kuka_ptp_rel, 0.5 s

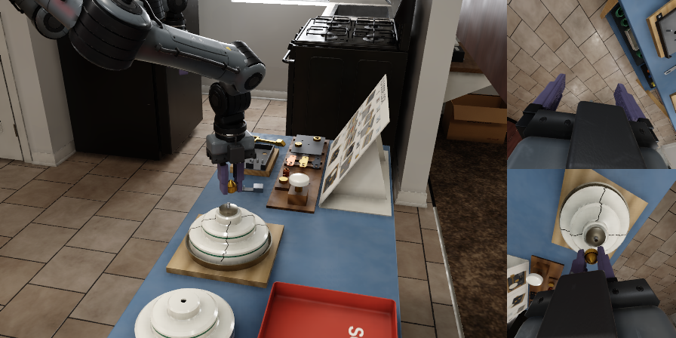R joints 40 45 -60 71 -69 -27 -160, 466 -360 161, 0 0 -100, -99 14 0, 23. L joints 28 1 1 71 4 -99 -6, 589 270 265, 0 0 -100, 0 -100 0, 94. Torso joints 708. Base. Camera 46 -1206 684, 44 78 -45, 87 -49 1

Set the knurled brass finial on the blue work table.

R: PTP_REL {A1 5.02, A2 -14.61, A3 5.12, A4 -16.24, A5 -2.57, A6 -6.51, A7 32.84}
R: GRIP(0.4)
